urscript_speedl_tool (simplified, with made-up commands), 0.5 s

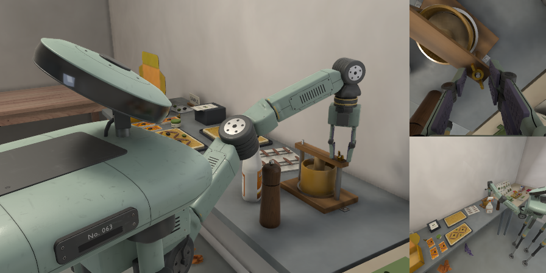R 395 445 1086, 0 100 0, 92 0 -40, 36. Base. Camera 621, -1 33 94, 100 3 0

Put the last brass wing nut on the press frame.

speedl(in_tool([0.015, -0.043, -0.110, -0.11, 0.35, 0.22]), a=5)
rq_move(178)
set_base([0.000, 0.000, 0.000])
